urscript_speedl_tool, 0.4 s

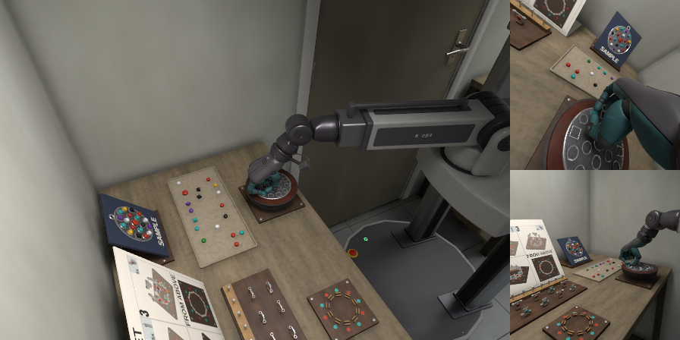R 24 767 694, 5 100 2, -96 5 -29, 0, tips 18 37 104, 19 58 104, 7 33 76, -8 29 69, -17 31 61. Base. Camera 828, 0 69 72, 100 0 0

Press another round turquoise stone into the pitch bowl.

speedl(in_tool([0.002, 0.000, -0.018, 0.00, 0.00, 0.00]), a=5)
rq_move(255)
set_thumb([0.000, -0.011, 0.005])
set_index([-0.002, 0.014, 0.004])
set_middle([0.000, 0.000, 0.004])
set_ring([0.001, 0.000, 0.005])
set_little([-0.002, 0.000, 0.002])
set_base([0.000, 0.000, 0.000])
